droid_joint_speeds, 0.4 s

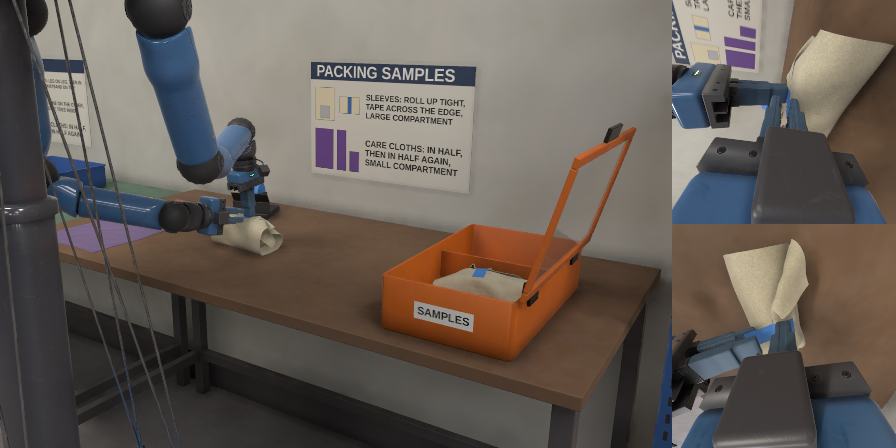R joints -25 24 77 -3 -96 -62, 553 -4 95, 10 -1 -99, 99 -4 10, 0. L joints -46 -7 84 -88 -43 8, 505 -3 96, 98 -3 -19, -19 1 -98, 14. Torso joints 766. Base. Camera -814 -1193 560, 80 53 -27, 55 -83 0

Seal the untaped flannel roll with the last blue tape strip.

[0.00, 0.00, 0.00, 0.00, 0.00, 0.00, 1.00, -0.04, -0.05, 0.13, 0.42, -0.03, -0.35, 0.86, 0.000, 0.000, 0.000, 0.000]
